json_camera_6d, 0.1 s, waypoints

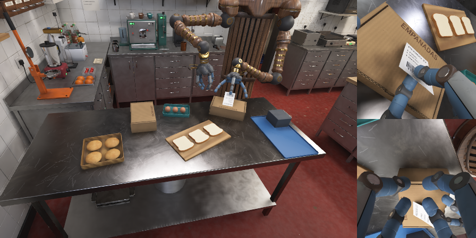R 201 -243 1437, 12 83 54, 89 -34 32, 34, tips 0 -27 179, 27 0 178, 0 27 179, -27 0 179. L 402 -198 1487, -27 92 -29, -15 -34 -93, 0, tips 0 8 179, 115 0 177, 0 -8 178, -115 0 177. Base. Camera 1723, 4 -81 -59
{"right": {"position": [0.201, -0.243, 1.437], "rotation": [-0.448, -0.438, 0.779, 0.886, -0.338, 0.319], "gripper": 0.034, "thumb": [0.000, -0.027, 0.179], "index": [0.027, 0.000, 0.178], "middle": [0.000, 0.027, 0.179], "ring": [-0.027, 0.000, 0.179]}, "left": {"position": [0.402, -0.198, 1.487], "rotation": [0.951, 0.205, -0.233, -0.153, -0.341, -0.927], "gripper": 0.000, "thumb": [0.000, 0.008, 0.179], "index": [0.115, 0.000, 0.177], "middle": [0.000, -0.008, 0.178], "ring": [-0.115, 0.000, 0.177]}, "base": [0.000, 0.000, 0.000]}

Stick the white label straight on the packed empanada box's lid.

{"right": {"position": [0.203, -0.243, 1.436], "rotation": [-0.448, -0.439, 0.779, 0.886, -0.337, 0.320], "gripper": 0.034, "thumb": [0.000, -0.027, 0.178], "index": [0.026, 0.000, 0.178], "middle": [0.000, 0.027, 0.178], "ring": [-0.027, 0.000, 0.178]}, "left": {"position": [0.403, -0.197, 1.485], "rotation": [0.950, 0.210, -0.231, -0.148, -0.349, -0.925], "gripper": 0.000, "thumb": [0.000, 0.001, 0.175], "index": [0.115, 0.000, 0.177], "middle": [0.000, 0.000, 0.174], "ring": [-0.115, 0.000, 0.178]}, "base": [0.000, 0.000, 0.001]}
